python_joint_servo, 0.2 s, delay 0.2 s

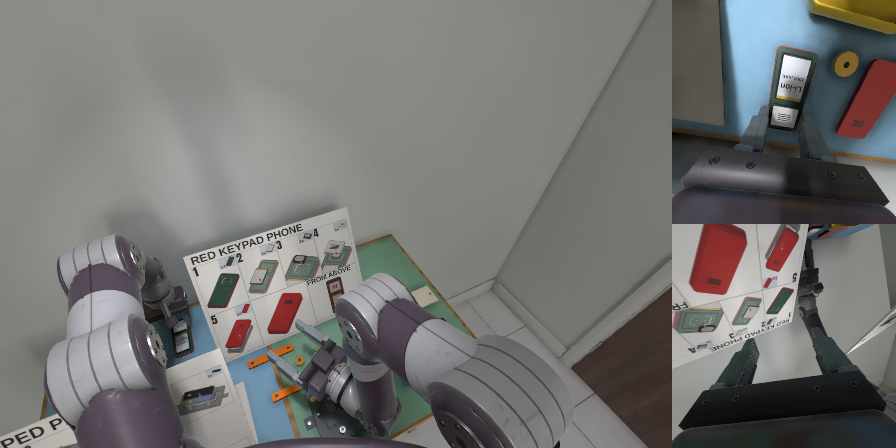R joints -37 28 70 98 -18 -106 -4, 339 104 186, 59 81 0, -81 59 1, 75. L joints 31 55 24 67 -1 33 -4, 466 433 28, 0 1 -100, -44 90 1, 42. Torso joints 803. Base. Camera 25 3 831, 72 0 -69, 0 -100 0
right.servo_j([-0.647, 0.489, 1.223, 1.714, -0.310, -1.842, -0.074])
right.gripper.move(0.075)
left.servo_j([0.538, 0.968, 0.418, 1.170, -0.011, 0.581, -0.075])
left.gripper.move(0.042)
torso.move(0.803)
base.move(0.000, 0.000, 0.000)

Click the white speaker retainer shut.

left.servo_j([0.540, 0.983, 0.417, 1.160, -0.011, 0.579, -0.077])
